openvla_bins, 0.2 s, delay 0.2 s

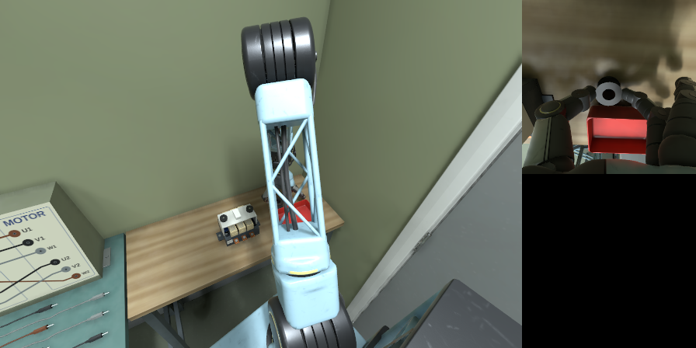R 78 120 1016, 0 74 67, 91 -29 31, 40, tips 0 -33 175, 30 114 166, 0 30 177, -30 114 166. Camera 1648, 0 -75 -66

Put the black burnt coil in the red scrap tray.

130 114 113 128 125 126 42 128 128 128 128 127 129 128 128 128 128 128 128
